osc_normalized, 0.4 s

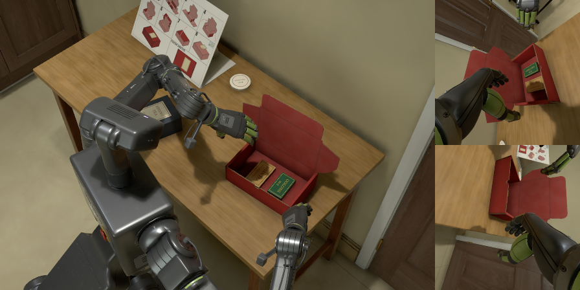R 437 -268 109, 60 -14 -79, 24 97 1, 50, tips 15 14 124, 21 79 125, 4 79 125, -12 80 122, -27 82 109. L 408 52 199, 33 19 -93, -66 75 -8, 80, tips 15 1 124, 21 -94 125, 4 -94 125, -13 -95 121, -28 -96 107. Base. Camera -154 -780 1497, 31 52 -80, 85 -52 -1

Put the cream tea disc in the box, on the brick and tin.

[-0.002, 0.003, 0.002, 0.000, 0.000, 0.000, -0.03, 0.000, 0.000, 0.000, 0.000, 0.000, 0.000, 0.000, 0.000, 0.000, 0.000, 0.000, 0.000, 0.000, 0.000, 0.000, -0.037, 0.566, 0.153, -0.098, 0.050, 0.311, -0.68, 0.000, 0.000, 0.000, 0.000, 0.000, 0.000, 0.000, 0.000, 0.000, 0.000, 0.000, 0.000, 0.000, 0.000, 0.000, 0.000, 0.000, 0.000]
